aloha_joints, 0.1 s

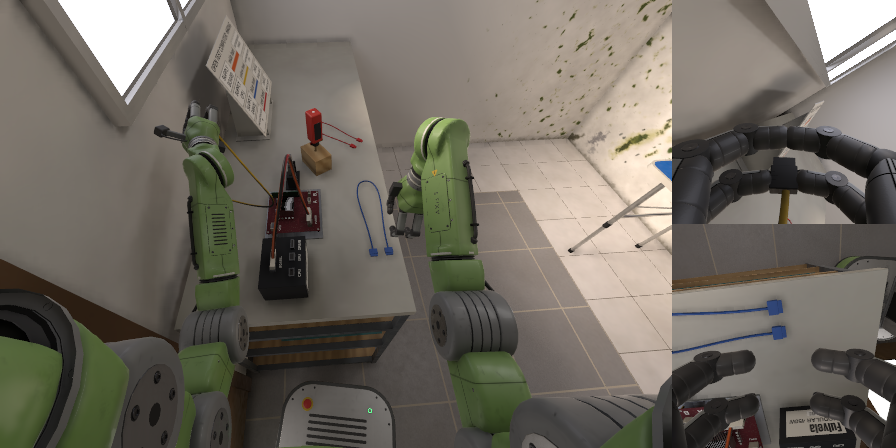R joints -7 -5 84 38 122 156 -61, 522 -110 1024, -1 14 -99, -100 -8 0, 38, tips 18 -27 131, 18 27 130, -18 27 130, -18 -27 130. L joints 13 -7 53 76 142 49 -28, 691 416 1173, 86 50 -13, 39 -46 80, 0, tips 18 6 129, 18 -3 129, -18 -16 129, -18 16 130. Torso joints 749. Base. Camera 106 7 1586, 58 5 -81, 9 -100 0
[0.234, -0.124, 0.929, 1.321, 2.481, 0.861, -0.486, 0.00, 0.018, 0.006, 0.129, 0.018, -0.003, 0.129, -0.018, -0.016, 0.129, -0.018, 0.016, 0.130, -0.119, -0.095, 1.469, 0.658, 2.124, 2.723, -1.064, 0.30, 0.018, -0.027, 0.131, 0.018, 0.027, 0.130, -0.018, 0.027, 0.130, -0.018, -0.027, 0.130, 0.749, 0.000, 0.000, 0.000]

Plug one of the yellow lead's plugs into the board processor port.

[0.227, -0.120, 0.935, 1.394, 2.471, 0.857, -0.311, 0.00, 0.018, -0.010, 0.117, 0.018, 0.023, 0.106, -0.018, 0.011, 0.110, -0.018, -0.012, 0.110, -0.119, -0.095, 1.469, 0.659, 2.124, 2.723, -1.063, 0.30, 0.018, -0.027, 0.131, 0.018, 0.026, 0.131, -0.018, 0.026, 0.131, -0.018, -0.027, 0.130, 0.749, 0.000, 0.000, 0.000]
